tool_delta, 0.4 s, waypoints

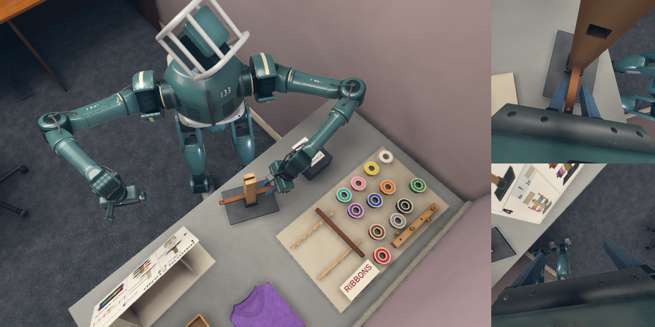R -397 1052 320, 0 100 0, -98 0 -19, 110. L 67 1166 423, -48 87 -14, -28 0 96, 27. Base. Camera 1274, -1 91 41, 100 1 0

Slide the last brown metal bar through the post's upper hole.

L491489475499497505500 B500500500
